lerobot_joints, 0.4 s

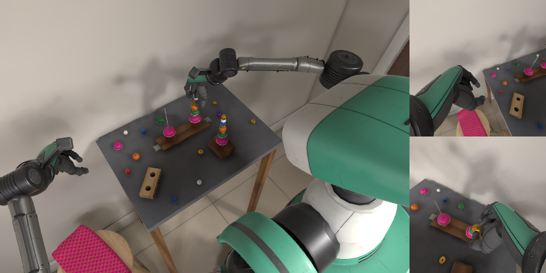R joints 96 31 -81 91 -113 69 -111, 602 -7 126, -13 30 -95, 99 -1 -13, 15, tips 18 25 106, 17 68 108, 7 44 72, -10 40 64, -22 40 57. L joints 63 87 -37 98 105 -64 17, 527 390 221, 1 -42 -91, -100 0 -1, 13, tips 15 -27 124, 15 -66 125, 6 -44 74, -10 -40 66, -22 -39 59. Torso joints 190. Base. Camera 39 348 841, 48 -34 -81, -59 -81 -1
{"right_j1.pos": 96.4, "right_j2.pos": 30.5, "right_j3.pos": -81.3, "right_j4.pos": 90.5, "right_j5.pos": -113.3, "right_j6.pos": 69.0, "right_j7.pos": -110.7, "right_grip.pos": 16, "right_thumb_x.pos": 17.7, "right_thumb_y.pos": 25.4, "right_thumb_z.pos": 106.4, "right_index_x.pos": 17.1, "right_index_y.pos": 67.8, "right_index_z.pos": 108.1, "right_middle_x.pos": 6.5, "right_middle_y.pos": 43.7, "right_middle_z.pos": 72.0, "right_ring_x.pos": -10.2, "right_ring_y.pos": 40.1, "right_ring_z.pos": 63.6, "right_little_x.pos": -21.7, "right_little_y.pos": 39.9, "right_little_z.pos": 56.9, "left_j1.pos": 63.2, "left_j2.pos": 87.2, "left_j3.pos": -36.7, "left_j4.pos": 98.0, "left_j5.pos": 105.1, "left_j6.pos": -63.6, "left_j7.pos": 17.0, "left_grip.pos": 14, "left_thumb_x.pos": 14.7, "left_thumb_y.pos": -26.9, "left_thumb_z.pos": 124.2, "left_index_x.pos": 15.2, "left_index_y.pos": -66.2, "left_index_z.pos": 125.2, "left_middle_x.pos": 6.5, "left_middle_y.pos": -43.7, "left_middle_z.pos": 74.2, "left_ring_x.pos": -9.8, "left_ring_y.pos": -40.4, "left_ring_z.pos": 66.3, "left_little_x.pos": -21.6, "left_little_y.pos": -39.4, "left_little_z.pos": 59.3, "t1.pos": 190.1, "forward.pos": 0.0, "left.pos": 0.0, "turn_left.pos": 0.0}

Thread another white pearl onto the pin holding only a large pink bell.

{"right_j1.pos": 97.1, "right_j2.pos": 31.9, "right_j3.pos": -81.0, "right_j4.pos": 90.5, "right_j5.pos": -113.5, "right_j6.pos": 70.2, "right_j7.pos": -109.0, "right_grip.pos": 12, "right_thumb_x.pos": 17.3, "right_thumb_y.pos": 28.6, "right_thumb_z.pos": 105.4, "right_index_x.pos": 17.1, "right_index_y.pos": 65.1, "right_index_z.pos": 106.5, "right_middle_x.pos": 6.5, "right_middle_y.pos": 43.6, "right_middle_z.pos": 72.4, "right_ring_x.pos": -10.2, "right_ring_y.pos": 40.3, "right_ring_z.pos": 63.8, "right_little_x.pos": -20.9, "right_little_y.pos": 39.8, "right_little_z.pos": 58.2, "left_j1.pos": 63.2, "left_j2.pos": 87.2, "left_j3.pos": -36.7, "left_j4.pos": 98.0, "left_j5.pos": 105.0, "left_j6.pos": -63.7, "left_j7.pos": 17.0, "left_grip.pos": 14, "left_thumb_x.pos": 14.8, "left_thumb_y.pos": -26.8, "left_thumb_z.pos": 124.2, "left_index_x.pos": 14.5, "left_index_y.pos": -66.3, "left_index_z.pos": 125.6, "left_middle_x.pos": 6.4, "left_middle_y.pos": -43.6, "left_middle_z.pos": 74.2, "left_ring_x.pos": -9.8, "left_ring_y.pos": -40.4, "left_ring_z.pos": 66.3, "left_little_x.pos": -21.3, "left_little_y.pos": -39.6, "left_little_z.pos": 59.3, "t1.pos": 190.1, "forward.pos": 0.2, "left.pos": 0.0, "turn_left.pos": 0.0}
